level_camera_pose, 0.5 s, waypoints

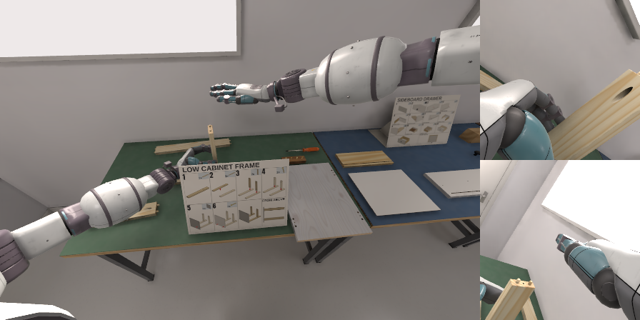R -19 372 621, -43 88 19, -80 -47 37, 33, tips 73 128 92, 37 174 124, 6 189 125. L -136 589 596, 97 15 21, 21 1 -98, 59, tips 21 -21 153, 34 -100 155, 9 -100 155. Base. Head 2 46. Camera 1538, 0 72 70, 100 0 0
R495593405457588519420453537033t500500500i500500500m500500500 L466647399597515521521501402059t500500500i500500500m500500500 B500500500 E500500

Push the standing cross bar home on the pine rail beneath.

R471602402457588520420452537034t500500501i500503495 L456645397597515521521501402088t501516500i500487500m500487500
